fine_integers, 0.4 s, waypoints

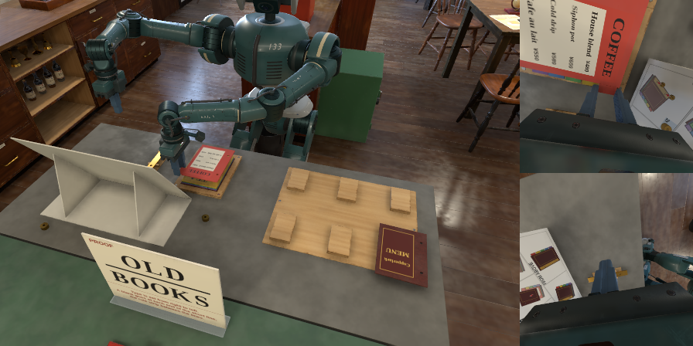R 467 -370 173, -1 0 -100, -99 -14 1, 0. L 529 -95 56, 0 0 -100, 99 15 0, 29. Base. Camera 1203 509 820, -67 -31 -67, -42 91 1
46677,-36994,17326,23728,-20516,-97,0,52867,-9501,5573,20465,23818,78,2877,0,0,0

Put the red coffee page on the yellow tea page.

46677,-37006,17278,23743,-20516,-129,0,52949,-9940,5017,20480,23820,92,5,14,-4,1
